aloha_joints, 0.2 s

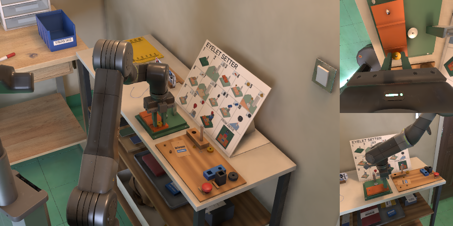R joints -27 46 73 0 61 145, 595 195 48, 0 0 -100, 88 -47 0, 25. Torso joints 425. Base. Camera -492 -709 1136, 63 50 -59, 62 -79 0
[-0.464, 0.800, 1.278, -0.001, 1.065, 2.525, 0.23, 0.425, 0.000, 0.000, 0.000]

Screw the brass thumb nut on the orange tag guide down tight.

[-0.464, 0.797, 1.282, 0.000, 1.056, 2.544, 0.36, 0.425, 0.000, 0.000, 0.000]
